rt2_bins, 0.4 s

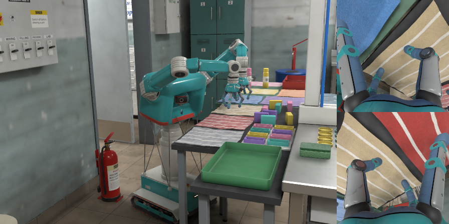R 565 -86 54, -1 0 -100, -94 -35 1, 60, tips 0 -37 123, 92 0 113, 0 36 123, -95 0 110. L 492 114 56, 0 1 -100, 94 34 0, 61, tips 0 38 123, 94 0 110, 0 -37 123, -96 0 109. Base. Camera 1691 -1742 509, -68 69 -24, 72 69 -3

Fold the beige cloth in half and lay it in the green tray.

0 128 128 119 128 128 128 130 128 128 128 128 128 128 128 128 128 128 128 127 128 128 121 128 128 128 132 128 128 128 128 128 128 128 128 128 128 128 128 128 128 128
